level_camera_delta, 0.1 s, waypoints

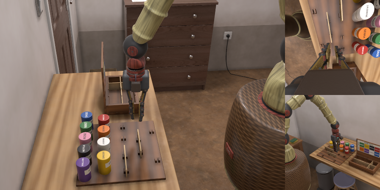R -20 694 945, 1 100 0, -100 1 0, 16. Base. Camera 809, 0 54 84, 100 0 0

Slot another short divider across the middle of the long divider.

R505514466499489500500 B500499500
